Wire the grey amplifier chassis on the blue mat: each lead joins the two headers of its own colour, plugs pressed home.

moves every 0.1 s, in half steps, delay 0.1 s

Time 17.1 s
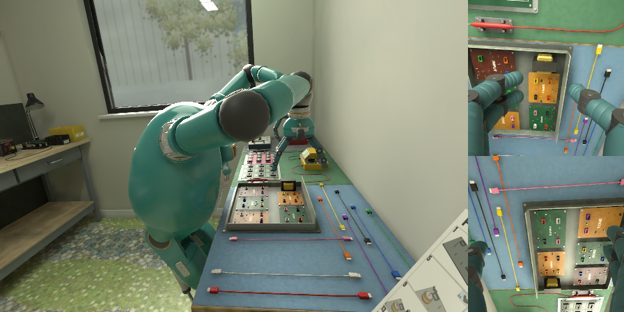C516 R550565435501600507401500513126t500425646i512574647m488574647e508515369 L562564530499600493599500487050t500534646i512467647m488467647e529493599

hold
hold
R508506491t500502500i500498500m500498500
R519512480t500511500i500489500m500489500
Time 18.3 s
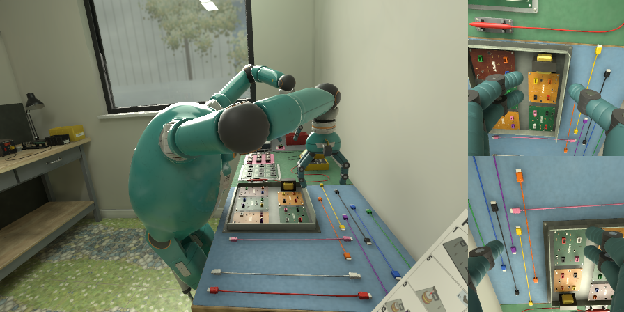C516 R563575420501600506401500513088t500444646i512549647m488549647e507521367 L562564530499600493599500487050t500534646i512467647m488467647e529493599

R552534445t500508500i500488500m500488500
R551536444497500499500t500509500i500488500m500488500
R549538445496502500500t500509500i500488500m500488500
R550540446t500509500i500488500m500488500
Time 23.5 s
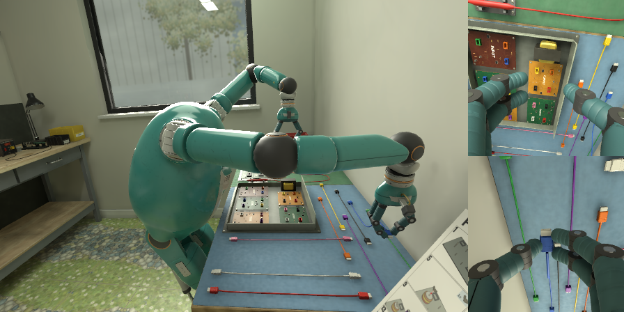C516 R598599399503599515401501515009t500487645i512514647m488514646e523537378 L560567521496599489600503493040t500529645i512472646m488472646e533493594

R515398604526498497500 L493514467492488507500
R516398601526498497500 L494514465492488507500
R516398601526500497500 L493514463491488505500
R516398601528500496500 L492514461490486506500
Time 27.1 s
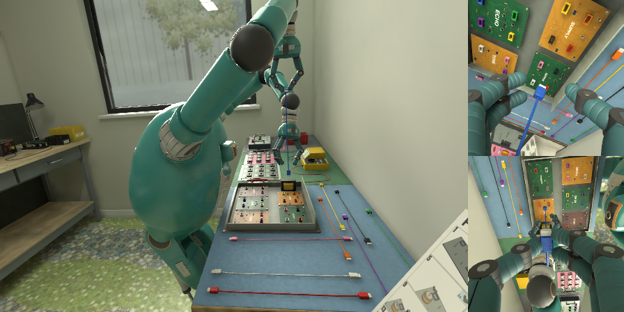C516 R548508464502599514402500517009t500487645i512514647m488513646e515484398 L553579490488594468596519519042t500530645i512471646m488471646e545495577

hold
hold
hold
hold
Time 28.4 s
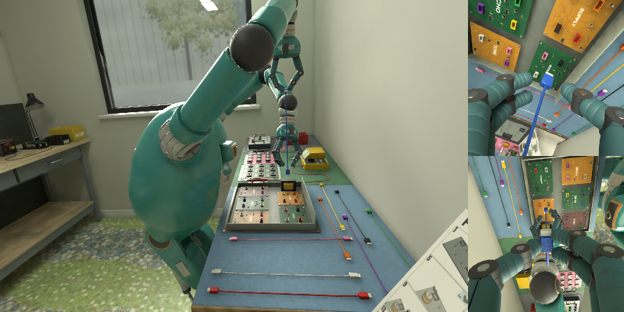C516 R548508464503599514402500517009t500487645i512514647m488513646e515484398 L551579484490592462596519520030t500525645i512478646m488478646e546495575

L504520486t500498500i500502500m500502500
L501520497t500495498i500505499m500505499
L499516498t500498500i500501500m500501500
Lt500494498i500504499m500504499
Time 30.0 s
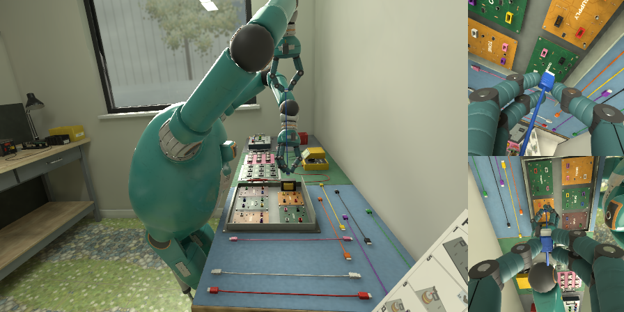C516 R548508464502599514402500517009t500487646i512514647m488513646e515484398 L552583481490591461596519519007t500514646i512487647m488494647e548497571

Lt500487496i500510497m500505497
Lt500486494i500512495m500507496
Lt500488495i500513495
Li500515494
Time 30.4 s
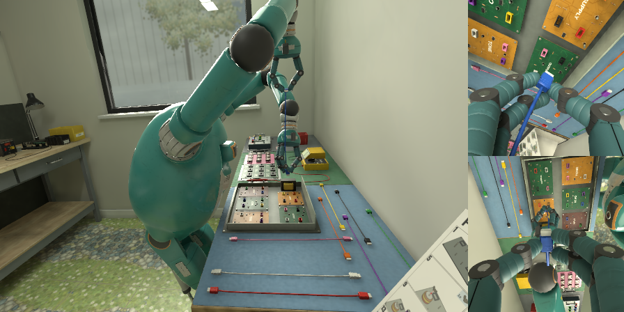C516 R548508464502599514402500517009t500487646i512514647m488513646e515484398 L552583481490591461596519519000t500509645i512486648m488498644e548497571

Lt500489495i500514495
hold
hold
R498518485508500498500 L501486511
R498536469517500497500 L504470523501498502500
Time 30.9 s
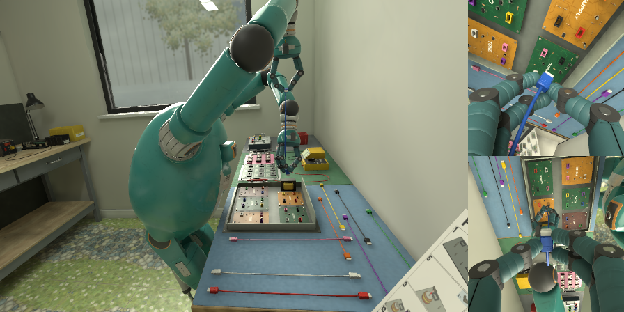C516 R548508464502599514402500517009t500487646i512514647m488513646e515484398 L552583481490591461596519519000t500509645i512485648m488499643e548497571

R498552455526498497500 L505456529
R496566449534498495500 L505448536502498503500e473482541
R497582451544498493500 L505438541503498505500
R498594460551498492500 L508426542503498505500
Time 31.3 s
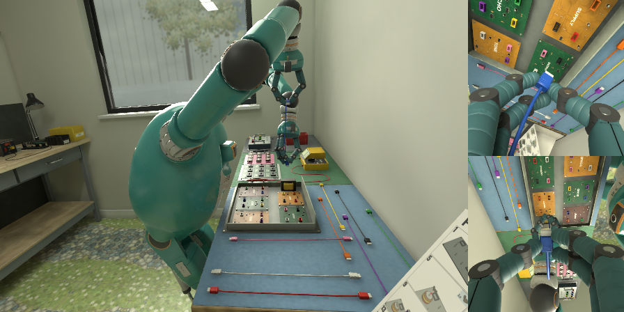C516 R548519456505595531401500516009t500487646i512514647m488513646e508495380 L553574488489592461596520521000t500509645i512485648m488499643e544495579

R501600477555498492500e405574418 L508414539505498504500
R503600498558496492500 L505406534506498506500
R505598518560496491500 L505400525504498507500
R509594532558496492500 L506400515504498507500
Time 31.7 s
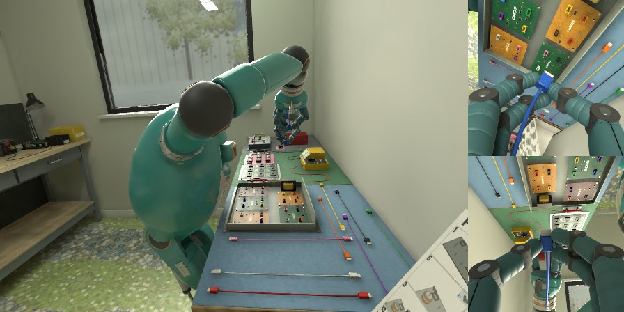C516 R547540452509574567401500514009t500487646i512514647m488513646e489512362 L554556497486592464594523523000t500509645i512485648m488499643e537491587

R513590543558496492500 L505398502504496507500e484468484
R513586552558498492500 L502402492506496506500e489464469
R513582559556500493500 L502410483506498506500e495468464
R512574562550500495500 L501420477503498505500e498472460
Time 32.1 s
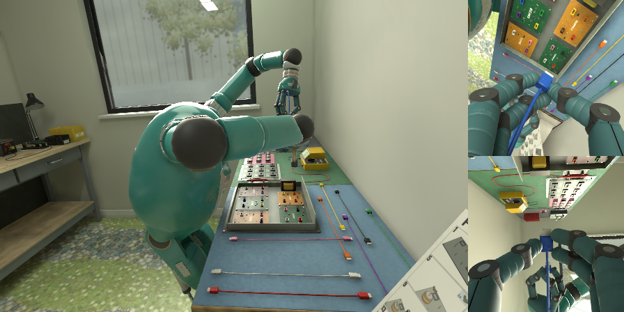C516 R549559462510538592401500511009t500487646i512514647m488513646e489526358 L555534498483592466593527526000t500509645i512485648m488499643e533485585

R513564559541500495500 L501432477502498503500
R510554554534500495500 L499444478502500503500
R507540544523500496500 L498454480
R504530532515500498500t500509497i500493498m500492497 L501466486501498502500
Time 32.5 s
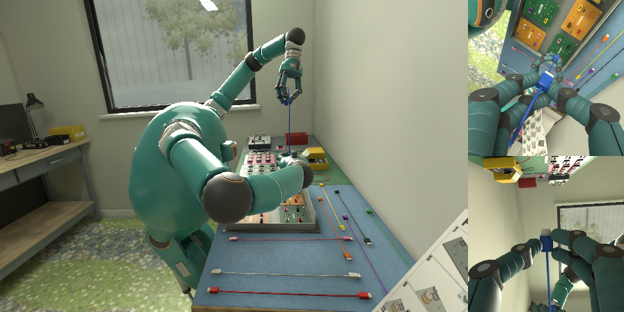C516 R551573475511507599401500511009t500487646i512514647m488513646e497554361 L555518493480592468592529527000t500509645i512485648m488499643e533480577

R503516517t500503499i500498499m500497499 L501480493
R501506506502500499500t500499500i500501500m500501500
Rt500498500i500502500m500502500
Rt500497500i500503500m500504500
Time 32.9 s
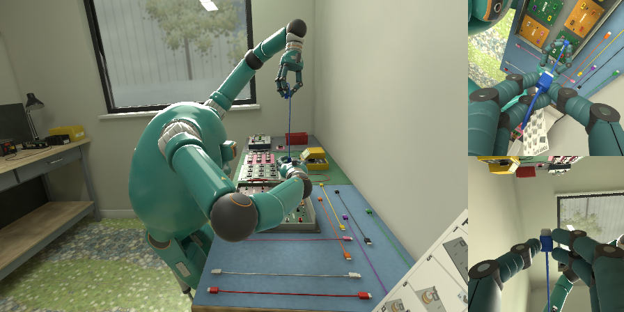C516 R552577479511500599401500511011t500486646i512514647m488514646e499563365 L555513491479592468591530528000t500509645i512485648m488499643e533478573

Rt500496500i500504500m500504500
Rt500488499i500511500m500511500
Ri500509500m500509500
hold
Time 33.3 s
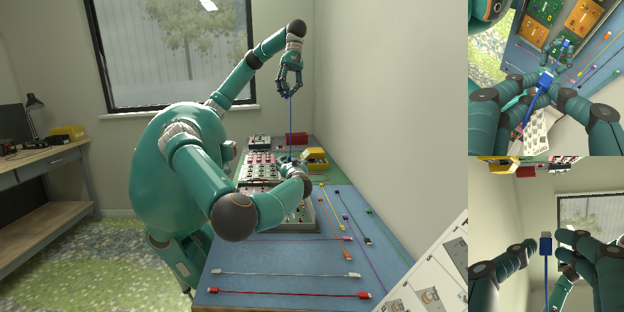C516 R552577479511500599401500511021t500481646i512519647m488519646e499563365 L555513491479592468591530528000t500509645i512485648m488499643e533478573

Rt500497500
hold
R499500498
R500500496498500501500
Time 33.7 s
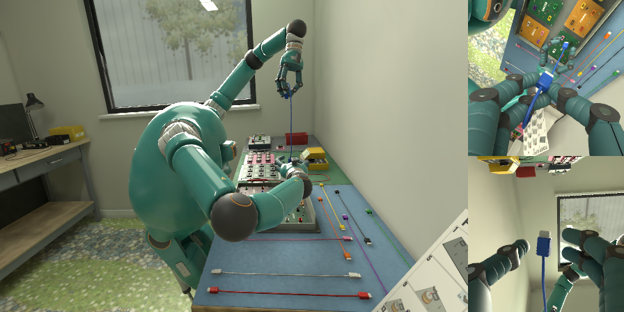C516 R552577479511500599401500511036t500473645i512526647m488525646e499563365 L555513491479592468591530528000t500509645i512485648m488499643e533478573

R501496497492498502500
R502492499482496505500
R502490496473494509500 L500500500
R502488495467492512500
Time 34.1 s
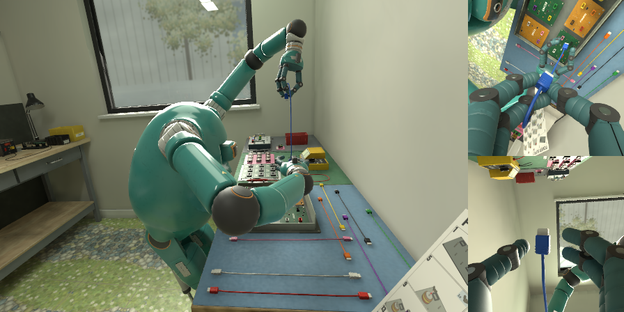C516 R552576479509507599400499509036t500473645i512526647m488526646e501557364 L555513491479592468591530528000t500509645i512485648m488499643e533478573

R502484495460490514500e532394507
R502484495452490516500e533390518
R503482494445490517500e538398531
R506480494441488517500e542404541
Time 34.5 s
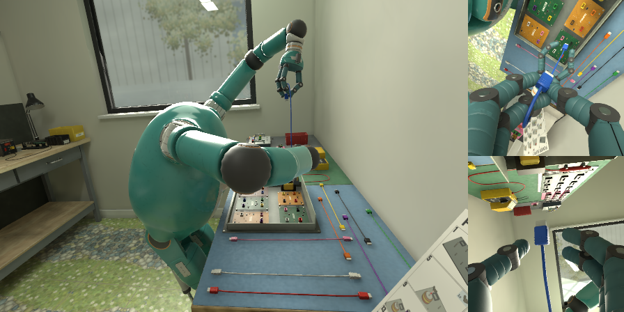C516 R552574477501536593401491504036t500473645i512526647m488526646e507535365 L555513491479592468591530528000t500509645i512485648m488499643e533478573

R506484494441488517500e545410550
R506482494444490515500e544420558
R504486495452492513500
R504484495460492511500
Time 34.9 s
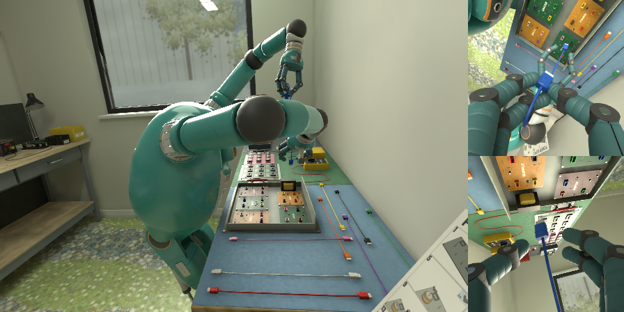C516 R553571475487570570402479502036t500473645i512526647m488526646e517516375 L555513491479592468591530528000t500509645i512485648m488499643e533478573

R502488496468494509500
R501492497476496507500
R502496499486498503500
R500498500
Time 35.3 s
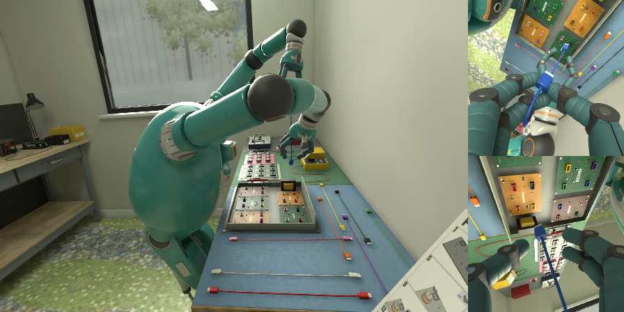C516 R554569473479584550404473504036t500473645i512526647m488526646e522508385 L555513491479592468591530528000t500509645i512485648m488499643e533478573

hold
hold
R503508514507508501500t500504500i500495500m500496500
R508516526513516499500t500505500i500494500
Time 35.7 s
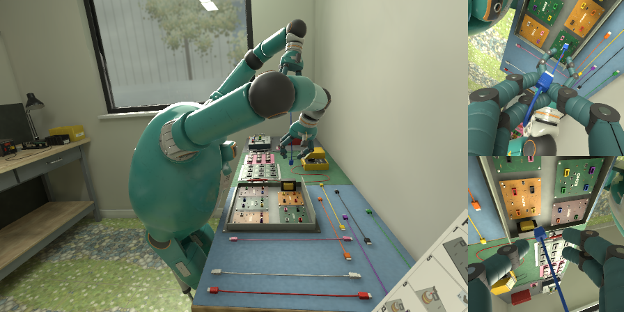C516 R554568473478585548404473504036t500473645i512526647m488526646e523508386 L555513491479592468591530528000t500509645i512485648m488499643e533478573

R506522522512512500500t500505500m500496500
R502524515506506499500t500502500i500499500m500499500
R499522510t500504499i500497499m500497500
R498514505500502500500t500502500i500499500
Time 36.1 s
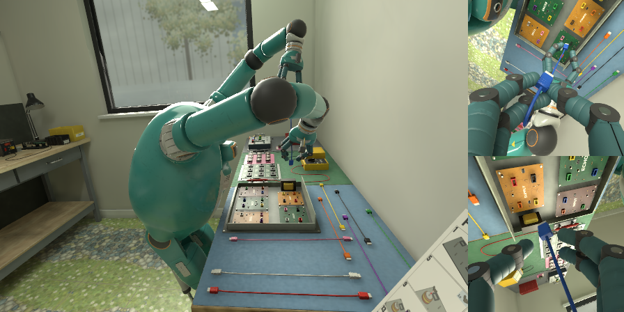C516 R555573478483581555404473510026t500478645i512521647m488522646e524511385 L555513491479592468591530528000t500509645i512485648m488499643e533478573

R499508503t500504499i500496499
Rt500500501i500499500
Rt500503499i500497499m500497499
Rt500503500i500497500m500497500
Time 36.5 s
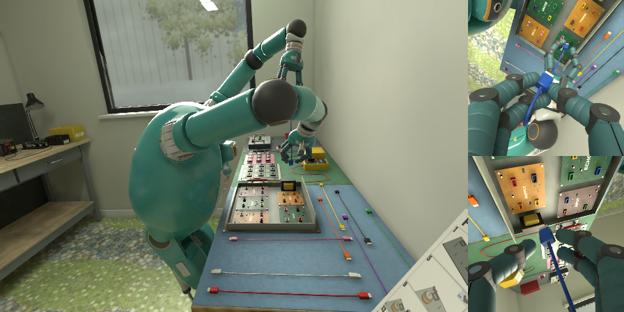C516 R555575478483581556404473511021t500480645i512518646m488519646e524512385 L555513491479592468591530528000t500509645i512485648m488499643e533478573

Rt500504500i500496500m500496500
Rt500503501m500497501
Rt500504501i500496501m500496501
Rt500504500i500496500m500496500
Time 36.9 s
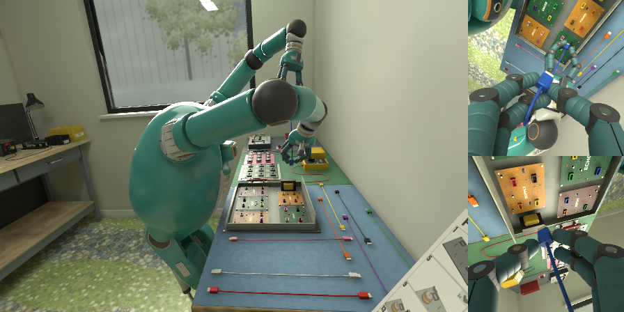C516 R555575478483581556404473511014t500484645i512515646m488516647e524512385 L555513491479592468591530528000t500509645i512485648m488499643e533478573

Rt500505500i500495500m500495500
Rt500501500i500499500m500494500
Rm500495500
Rm500494500
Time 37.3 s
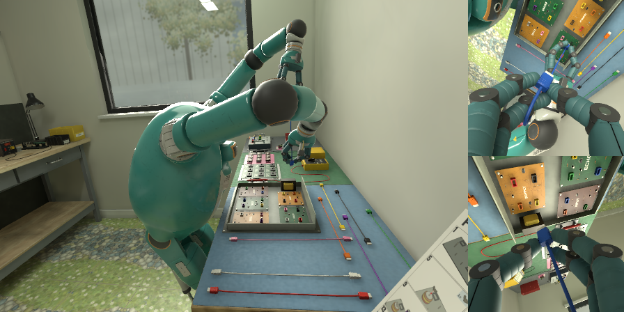C516 R555575478483581556404473511008t500487646i512513647m488510647e524512385 L555513491479592468591530528000t500509645i512485648m488499643e533478573

Rt500502499i500497499m500499499
Rt500507497i500494498m500497498
Rt500511495i500491496m500495497
Rt500513495i500489496m500493497
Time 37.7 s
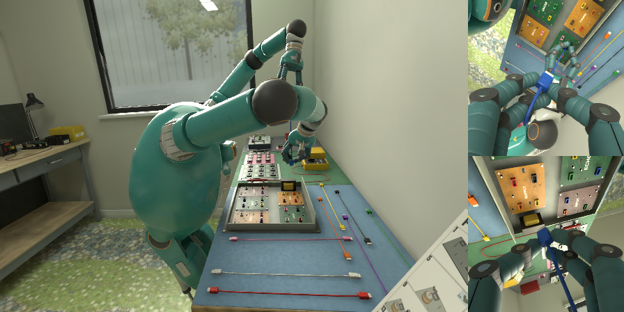C516 R555575478483581556404473511005t500488645i512513647m488506646e524512385 L555513491479592468591530528000t500509645i512485648m488499643e533478573

Ri500488495
Rt500509496
hold
Ri500486494
hold
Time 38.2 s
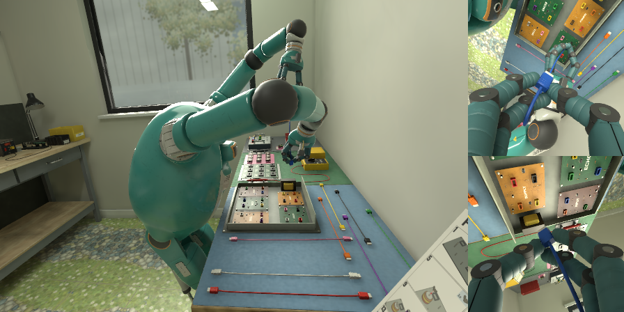C516 R555575478483581556404473511000t500490645i512514647m488501644e524512385 L555513491479592468591530528000t500509645i512485648m488499643e533478573

hold
R484506495498488497500t500517491i500481491m500493496 L493522504500510500500t500482490i500520491m500507496
R467512491498476492500t500527484i500473486m500485491 L485544511500518500500t500472482i500529485m500515491
R459516489499466489500t500529482i500470484m500484490 L479564516499528503500t500470480i500531484m500517490
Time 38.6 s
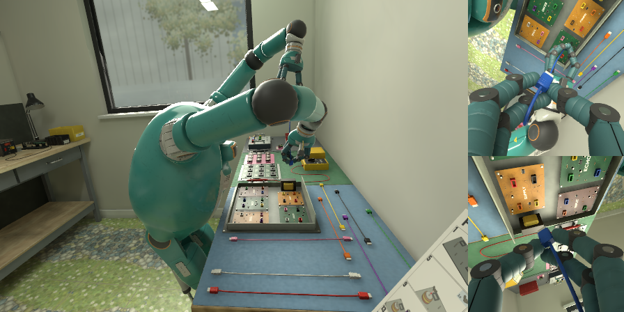C516 R553575478482582554404474508000t500490645i512514647m488500643e524512385 L554515491479593469592530526000t500509645i512485648m488499643e533479574

R454516487497460486500t500529481i500471486 L474576519499538503500
R451518486497454483500i500471485e497498499 L468590520502550503500m500513492e524532509
R448518486498446480500m500488493 L464598522502560503500e528534500
R445518485500442479500 L464602522502566503500e533538493
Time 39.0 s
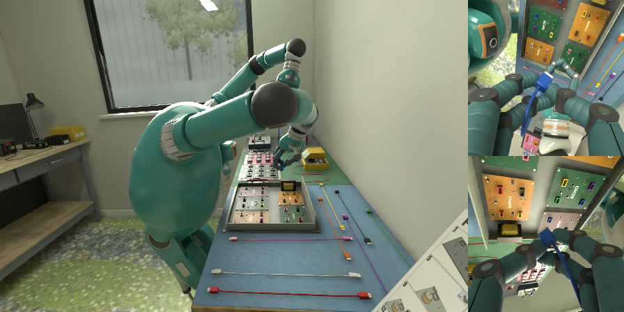C516 R543579475476585547403484480000t500493643i512515648m488496641e523512384 L548532496469592476595531499000t500507643i512485648m488503641e537485578

R445520485503440480500 L464602522502568503500e536542486
R446518487505442481500 L464598522502570503500e535540480
R448520486506448483500 L464600522502570503500e534538474
R451516486505454485500 L463602521503568501500e533540470
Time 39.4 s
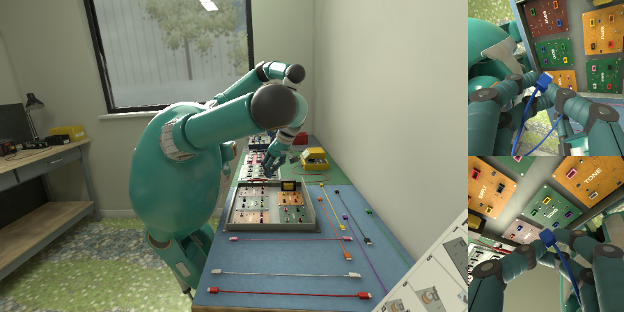C516 R531583472470588536421498439000t500493643i512515648m488496641e523514383 L540554501460592497582534453000t500506643i512485648m488503641e545494575

R455516486505460488500 L462606522503568501500e534542462
R459516489504470491500 L463612523503566501500
R467510491505478493500 L467608519503558501500
R481508495503486498500 L474606515503542501500
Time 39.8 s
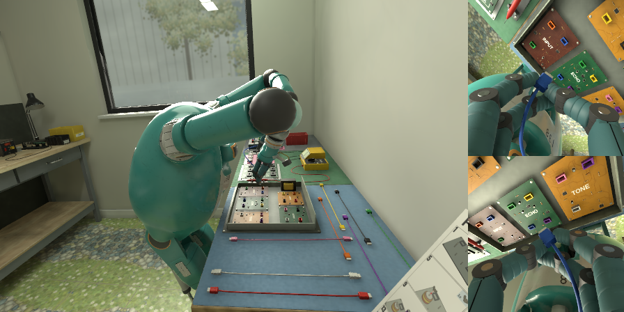C516 R521587469469590531442508419000t500493643i512515648m488496641e522516381 L532577506463591519548536420000t500506643i512485648m488503641e552503567

L484596509502528499500
R501500502500500500500 L492584507
L495568503e511534482
L498552501499500498500
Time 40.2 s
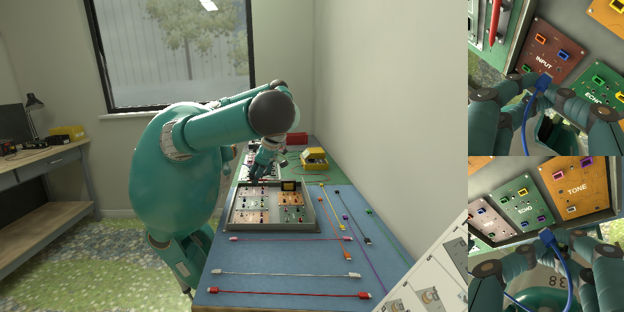C516 R519588468469590530448510415000t500493643i512515648m488496641e522516380 L528599509469591529528538412000t500506643i512485648m488503641e558516559

L500536500
L500518500
hold
L500500500
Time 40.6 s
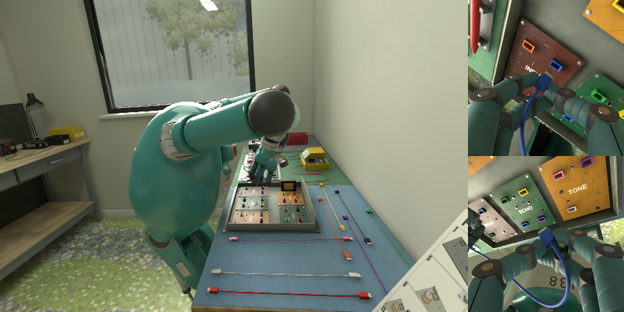C516 R519588469469590530448510415000t500493643i512515648m488496641e522516380 L528607509469591529528537411000t500506643i512485648m488503641e559520557

hold
L500502500
L502506499506498499500
L502512496511498499500
L502516495511500499500
L501516497509500500500
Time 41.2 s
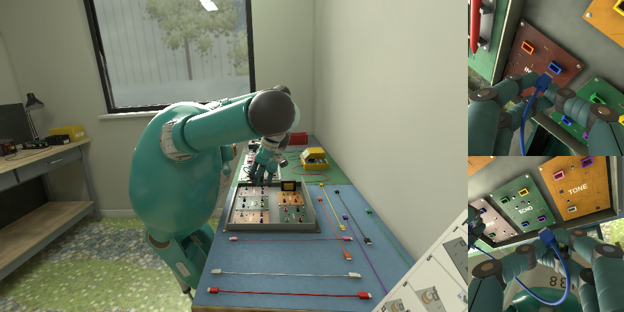C516 R519588469469590530448510415000t500493643i512515648m488496641e522516380 L528609509470590532529540413000t500506643i512485648m488503641e559521554

L502514499
L500512500502500499500
L500512500
L500512500
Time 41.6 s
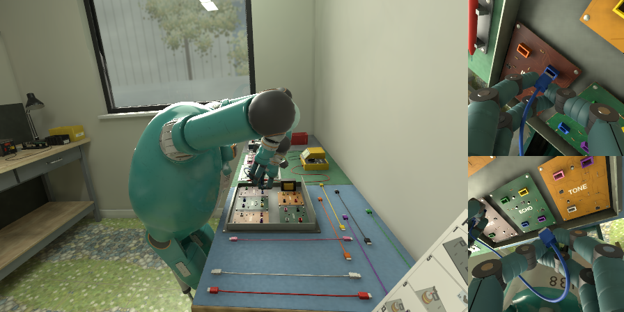C516 R519588469469590530448510415000t500493643i512515648m488496641e522516380 L528612508470589536529544415000t500506643i512485648m488503641e560523551

L500512500
L500514500
L500518500
L501520502
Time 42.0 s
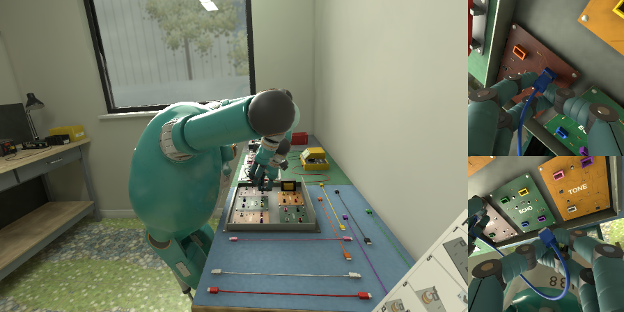C516 R519587469469590530448510415000t500493643i512515648m488496641e522516380 L528614508470588536529544415000t500505643i512484648m488503641e560524550

L499522503
L499524503t500476484
L499522503
L498520505
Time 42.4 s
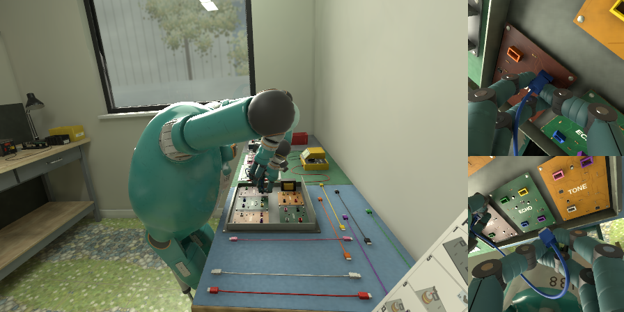C516 R519588468469590530448510415000t500493643i512515648m488496641e522516380 L529616508470589536529544415000t500501640i512481649m488503641e560526549

hold
hold
L499512507
L499506507
L498502505
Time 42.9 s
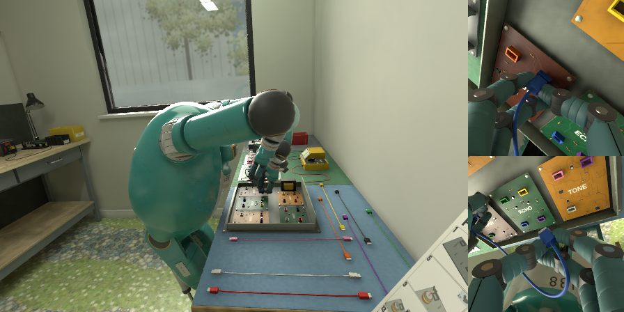C516 R519588468469590530448510415000t500493643i512515648m488496641e522516380 L529616508470589536529544415000t500501640i512480649m488503641e560526549

L498498505t500480487i500533485m500512493
L498496505t500487493i500528488m500505498
L498496505t500503501i500514494m500490503
L499494503t500515504i500503497m500481505
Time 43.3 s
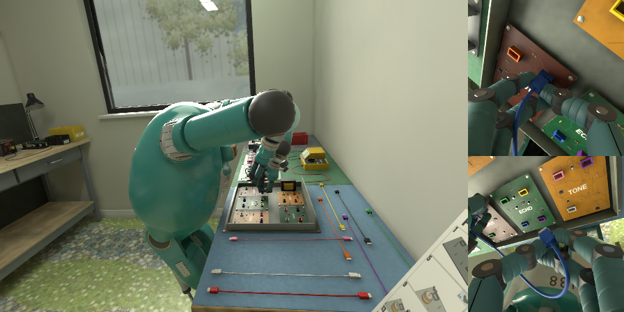C516 R519588469469590530448510415000t500493643i512515648m488496641e522516380 L529615508470589535529544415000t500502641i512481649m488503641e560526550

L499492503t500517504i500501497m500480505
L500484500t500517505
L503474498t500509502
L524464498500498500500t500502500
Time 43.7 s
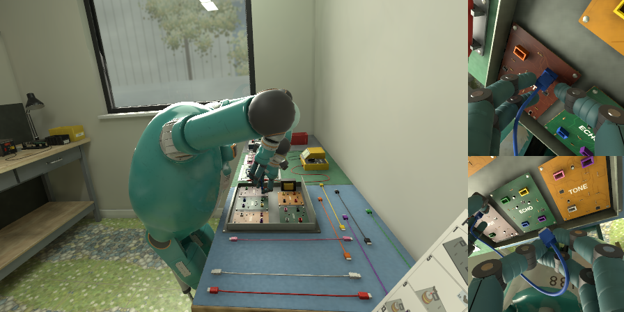C516 R519587469469590530448510415000t500493643i512515648m488496641e522516380 L529613508470589535529544415020t500520646i512482646m488484646e560524551

R499502503498500501500 L548456500500494500500
R503504521494500501500 L568442507495482496500e489458545
R506506543487500501500 L582434515490466490500t500499500i500500501
R508510562478500501500 L600440522486452483500
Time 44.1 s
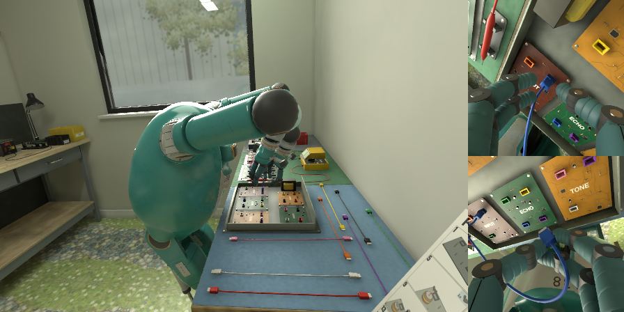C516 R519588471468591527447507415000t500493643i512515648m488496641e524516383 L540601509469590530539541417021t500520645i512482646m488482647e559518557

R507514577470500503500 L610456527485444478500
R501524587460500507500e569484663 L617472532488440475500
R491534590456502507500 L620490533490436474500
R473546575459502505500 L620510533493436472500e487500535
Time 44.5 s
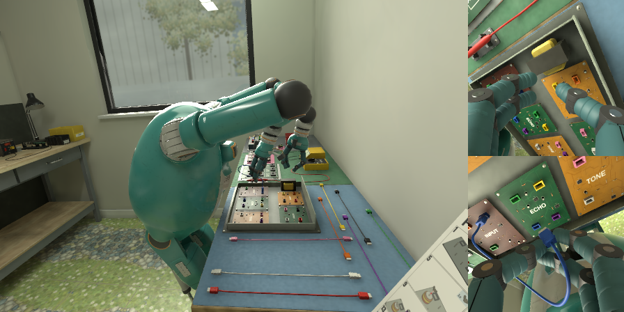C516 R520592488465594503448483416000t500493643i512515648m488496641e539513410 L565593515477597508576523439020t500519645i512482647m488482647e553512574

R459552553465500504500 L615528532498440471500e495506516
R454550528479500503500 L600546526500450475500e503516505
R457544513489500501500 L584564522502458478500
R468532504 L561566514503474485500
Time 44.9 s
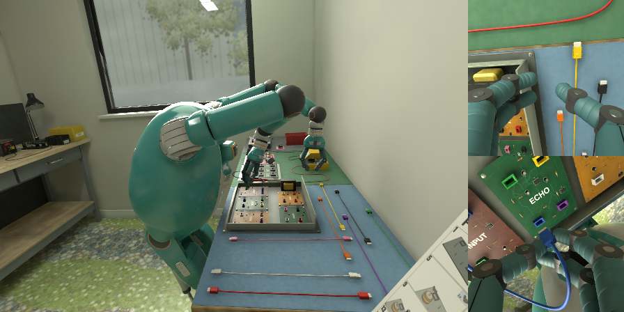C516 R512603497462591483448464423000t500493643i512515648m488496641e544517440 L589600521494600499597506476020t500519645i512482647m488482647e552514579

R477522504 L542562509502486492500
R488512502 L529552507
L518538504
L510520501
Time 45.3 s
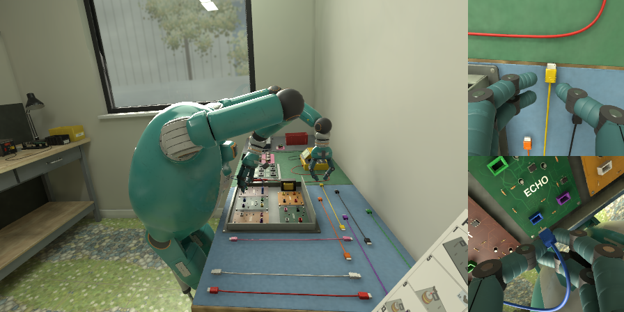C516 R508607498463591482448463423000t500493643i512515648m488496641e544520444 L598612524499600500599501486020t500519645i512482647m488482647e556521576

hold
hold
hold
R500510500493500499500
R500520500488500500500
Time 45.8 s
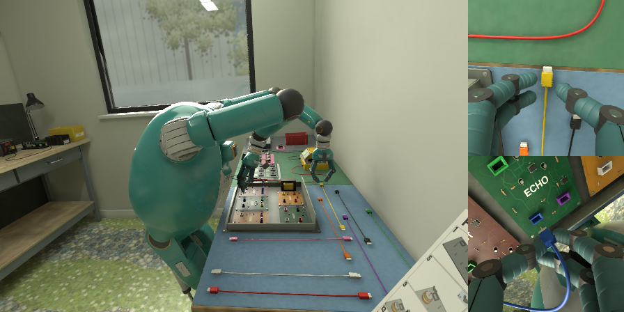C516 R508607498463591482448463423000t500493643i512515648m488496641e544520444 L599614524499600500599501486020t500519645i512482647m488482647e556523575

R501522502490500499500
R501520502493500499500
R500518500
R499516498
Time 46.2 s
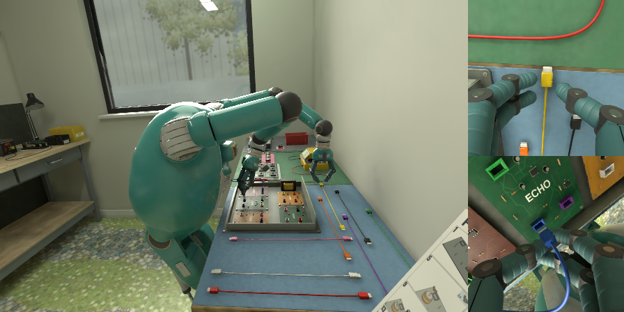C516 R508611498463590475448458426000t500493643i512515648m488496641e544522449 L599614524499600500599501486020t500519645i512482647m488482647e556523575

R500512500
R500510500
R500512500
R500516500
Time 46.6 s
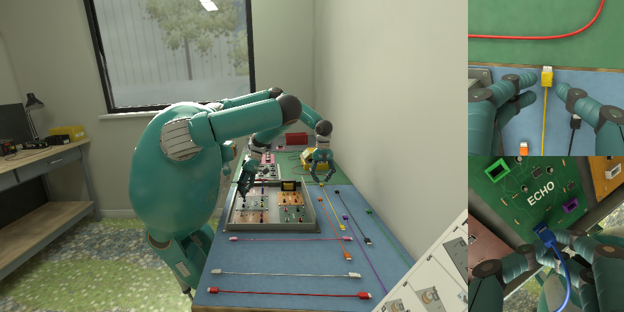C516 R508614498463589475448458426000t500493643i512515648m488496641e544524450 L599614524499600500599501486020t500519645i512482647m488482647e556523575

R499518498
R499520498
R499526498
R499526498 L500500500
